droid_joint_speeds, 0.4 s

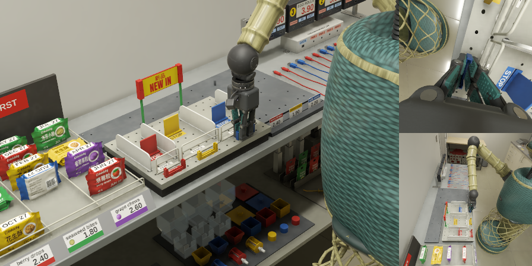R joints 125 16 50 129 -77 -48 8, 498 28 21, 0 0 -100, 100 -4 0, 10. Torso joints 614. Camera -571 1155 975, 64 -57 -52, -68 -73 -4

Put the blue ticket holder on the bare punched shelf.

[0.00, 0.00, 0.00, 0.00, 0.00, 0.00, 0.00, 0.78, 0.000]
